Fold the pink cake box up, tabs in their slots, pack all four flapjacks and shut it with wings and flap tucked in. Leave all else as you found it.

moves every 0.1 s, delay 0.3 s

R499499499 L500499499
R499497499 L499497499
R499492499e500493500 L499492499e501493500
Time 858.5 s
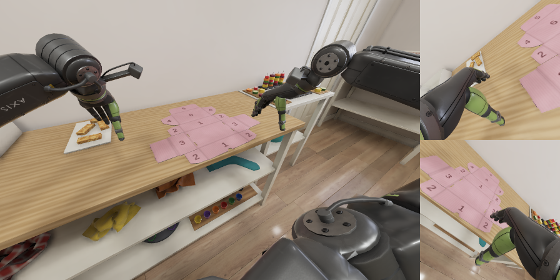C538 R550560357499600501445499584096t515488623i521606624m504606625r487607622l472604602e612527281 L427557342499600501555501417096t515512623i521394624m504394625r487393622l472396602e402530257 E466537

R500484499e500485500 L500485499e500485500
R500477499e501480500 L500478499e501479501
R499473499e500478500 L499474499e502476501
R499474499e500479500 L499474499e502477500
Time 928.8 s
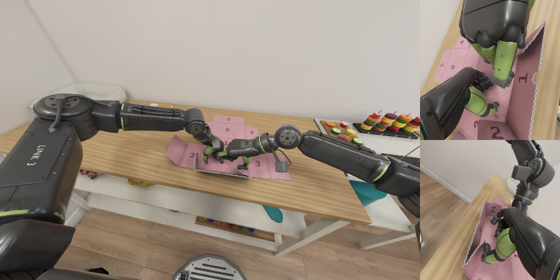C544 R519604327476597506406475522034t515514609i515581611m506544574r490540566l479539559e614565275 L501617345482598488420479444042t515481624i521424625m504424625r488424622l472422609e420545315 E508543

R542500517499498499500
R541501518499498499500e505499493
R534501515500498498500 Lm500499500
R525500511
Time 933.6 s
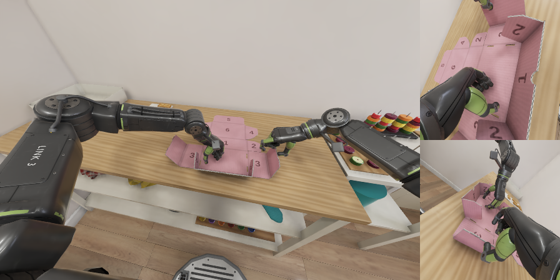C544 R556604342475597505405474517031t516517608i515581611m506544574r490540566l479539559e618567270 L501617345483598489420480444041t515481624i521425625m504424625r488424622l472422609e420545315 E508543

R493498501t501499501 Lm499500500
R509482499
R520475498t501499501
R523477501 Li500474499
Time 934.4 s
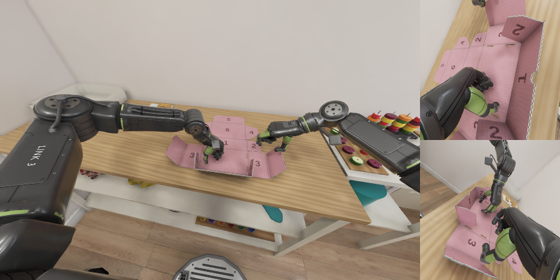C544 R557596345474597506405474519034t517514610i515581611m506544574r490540566l479539559e617565272 L501617345483598489420480444041t515481624i521425625m503424625r488424622l472422609e420545315 E508543

R500502518
hold
R501500501
hold
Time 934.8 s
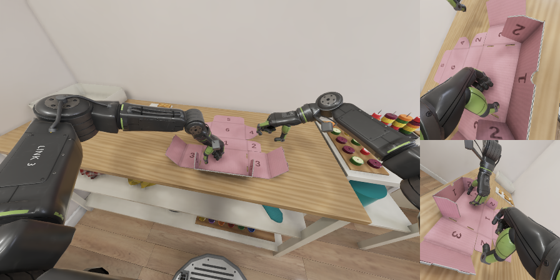C544 R559597357477597506407476527034t516513610i515581611m506544574r490540566l479539559e611563279 L501617345483598489420480444041t515481624i521425625m504425625r488424622l472422609e420545315 E508543

R500502502
R498511508501501501500
R496521516501502501500 Li501474499
R495531523500502501500
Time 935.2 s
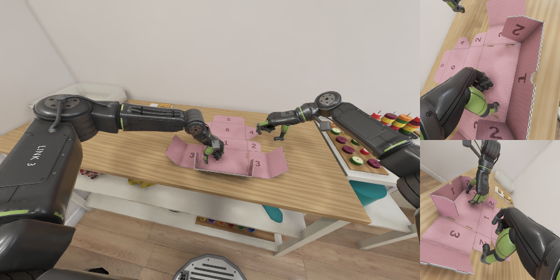C544 R559597358477597507407476527034t516513610i515581611m506544574r490540566l479539559e611563280 L501617345483598488420480444041t515481624i521425625m504425625r488424622l472422609e420545315 E508543

R494537525500502501500
R496537518
R499533509
R500527503e493510502
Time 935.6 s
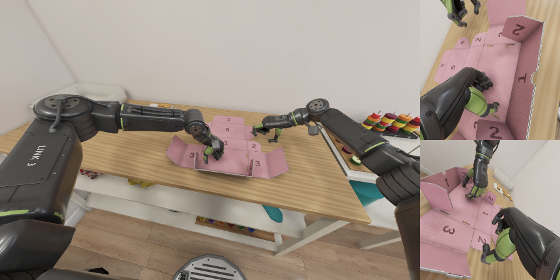C544 R557609366475597508408474529034t516513610i515581611m506544574r490540566l479539559e603569285 L501617345483598488420480444041t515481624i521425625m504425625r488424622l472422609e420545315 E508543

R500520501500501500500e497506500
R498510501
R496504501 Lm499499500
R494502501
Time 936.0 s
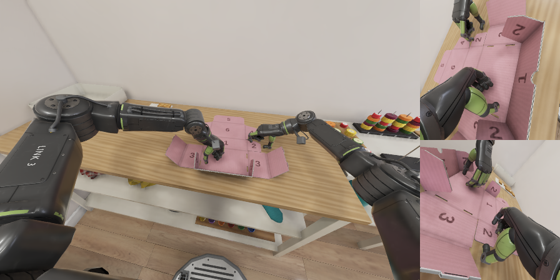C544 R556621368476597508408474530034t516513610i515581611m506544574r490540566l479539559e599574287 L501617345483598488420480444041t515481624i521425625m504425625r488424622l472422609e420545315 E508543

R494502501
R495502501
R495502501
Rt500501500
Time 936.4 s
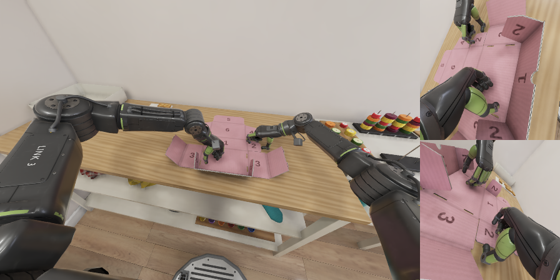C544 R554621369476597509408474530034t515513609i515581611m506544574r490540566l479539559e598574288 L501617345483598488420480444041t515481624i521425625m503425625r488424622l472422609e420545315 E508543

Li501475499
Lm501500500
Rt500502500
Li501475500m501500501
R496502501
R495501501t500503500 Lm500499501
R495499501 Li501475500
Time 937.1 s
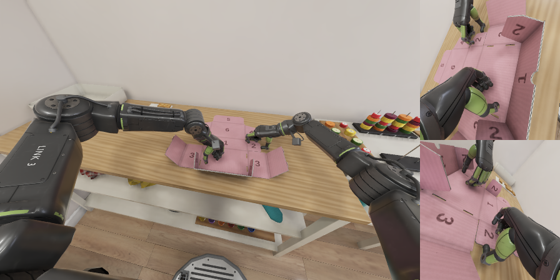C544 R554621369476597508408475530035t515512610i515581611m506544574r490540566l479539559e598574288 L501617345483598489420479444041t515481624i521425625m504425625r488424622l472422609e420545315 E508543

R495497501
R495495501 Li501475500
R494491501
R493486501t500504498
R491483502t500505498
R488481502 Lm500498500
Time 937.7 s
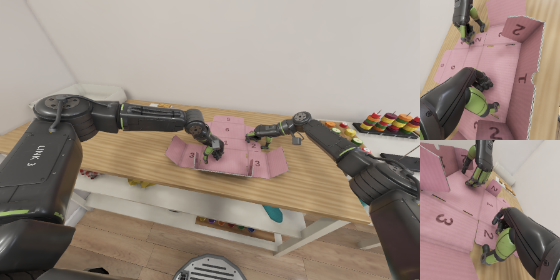C544 R553620369476597508408475530036t515511610i515581611m506544574r490540566l479539559e598573288 L501617345483598489420479444040t515481624i521426625m504426625r488424622l472422609e420545315 E508543

R484481502t500505498
R481482503t500505498
R478485503t500505498
R476490503 Lm499499500
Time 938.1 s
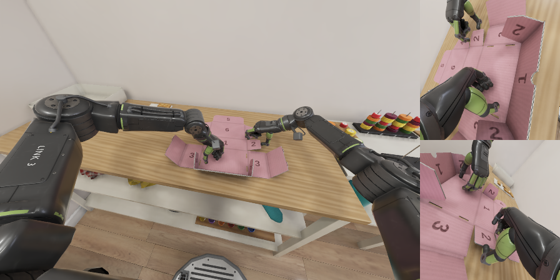C544 R551613369476597509408475530035t515512610i515581611m506544574r490540566l479539559e598570288 L501617345483598489420479444041t515481624i521426625m504425625r488424622l472422609e420545315 E508543

R476494504t501502500e492495506
R477498504t501500502e491495507 Li501475499m500501500
R478501504t501499502
R479506504t501498503 Li501475499
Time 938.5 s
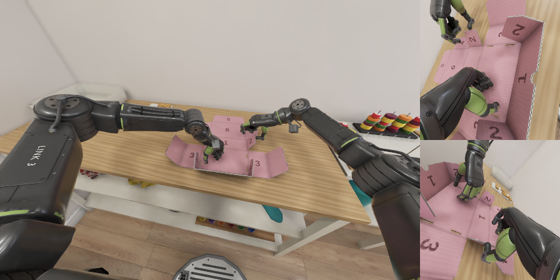C544 R544607370476597509408474530030t515517607i515581611m506544574r490540566l479539559e596567291 L501617345483598489420480444042t515481624i521425625m504424625r488424622l472422609e420545315 E508543

R481510504t501496502
R483514503
R486516503t500494502
R487514502
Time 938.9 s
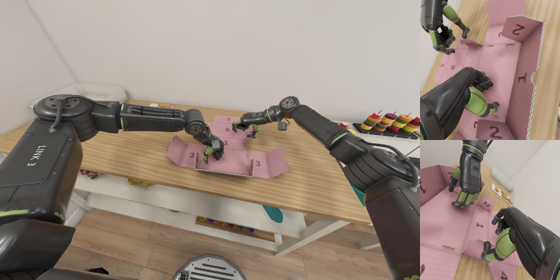C544 R534607372476597509408474530029t516519608i515581611m506544574r490540566l479539559e591567294 L501617345483598489420480444041t515481624i521425625m504425625r488424622l472422609e420545315 E508543

R489515502t500498501
R491517502
R495514501 Li500476500
R503498500
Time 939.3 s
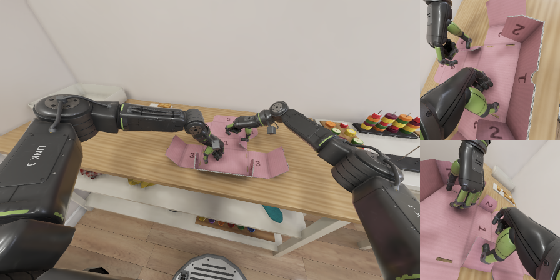C544 R528613373476597508408474530035t516513610i515581611m506544574r490540566l479539559e587571295 L501617345483598488420480444041t515481624i521425625m504425625r488424622l472422609e420545315 E508543

R512479499t501500500
R520465497500500498500e517478497
R524462495501499495500t501500499
R523469492505498491500t499501499
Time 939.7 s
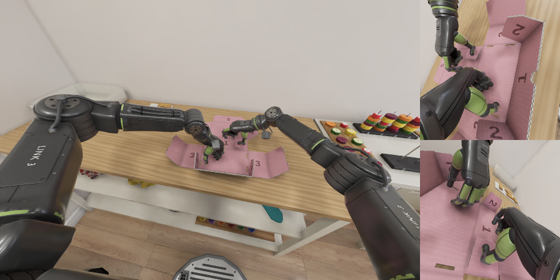C544 R528615373476597508408474530035t516512610i515581611m506544574r490540566l479539559e588571294 L502617345483598488420480444041t515481624i521425625m504425625r488424622l472422609e420545315 E508543

R518481489508497489500
R514489489511497489500
R511493490512496489500
R509495490512496489500
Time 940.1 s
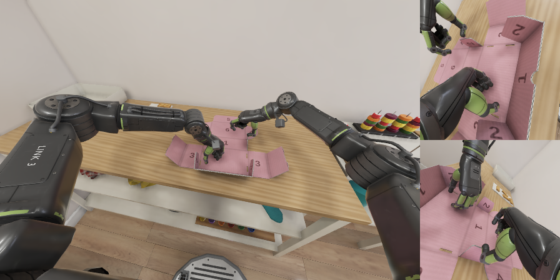C544 R537601370485598513405482527035t516513609i515581611m506544574r490540566l479539559e597561291 L501617345483598488420480444041t515481624i521425625m504425625r488424622l472422609e420545315 E508543

R508496491511496490500
R507498493509497492500
R505498495506498494500e509493492 Li501476500
R502499497503499497500e505492496
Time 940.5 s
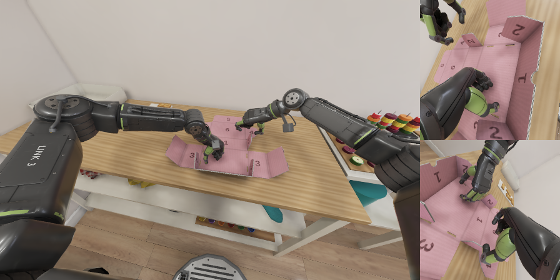C544 R542598366500595530402494520034t516513609i515581611m506544574r490540566l479539559e605558286 L501617345483598488420480444041t515481624i521425625m504425625r488424622l472422609e420545315 E508543

R500500500501500499500
hold
hold
hold
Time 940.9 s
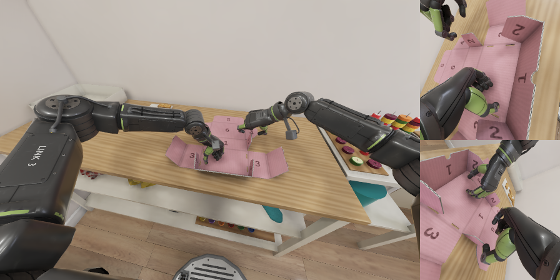C544 R544597365506592538401499517034t516513609i515581611m506544574r490540566l479539559e607555284 L501617345483598489420480444041t515481624i521426625m504425625r488424622l472422609e420545315 E508543

Rt500499504i500503505m500500504
Rt501493511i502511512m499503522
Rt500484514i503519513m499525543
R501500500t500479509i505520507m500549543
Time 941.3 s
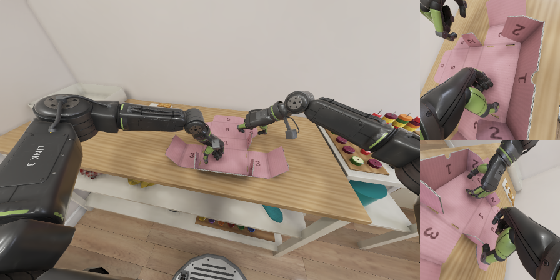C544 R544597365506592538402500517035t516513610i515582612m506544575r490540566l479539559e607555284 L501617345483598488420480444041t515481624i521426625m504425625r488424622l472422609e420545315 E508543

Rt502483503i506509502m501557526 Li501475499
Rt500492500i506504500m501535507
R500500501t499496499m501518500
hold
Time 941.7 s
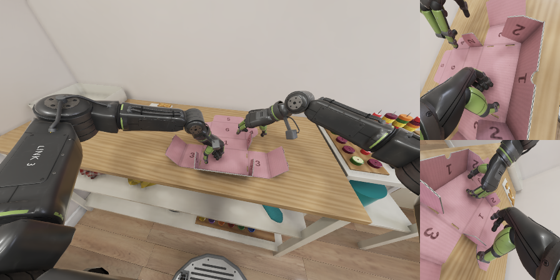C544 R544597364506593537402500517090t517491624i520604624m506588625r490540566l479539559e607555284 L501617345483598488420480444041t515481624i521425625m504425625r488424622l472422609e420545315 E508543

Li500475500
R501502501t499516501i500486501m500488500
R501505502t499517501i500489501 Li500476500
R502507504t500515501i500488500m500488500
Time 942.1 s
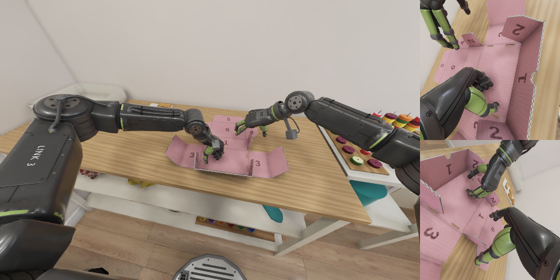C544 R544597365506593537402500517096t516488623i524606624m506606625r490540566l479539559e607555284 L501617345483598488420480444041t515481624i521425625m504425625r488424622l472422609e420545315 E508543

R502507504t500513500i500489500m500488500
R502507504t500515500i500488500m500488500
R502507503t500514500i500489500m500488500 Li501476500
R502507503t500511500i500489500m500488500
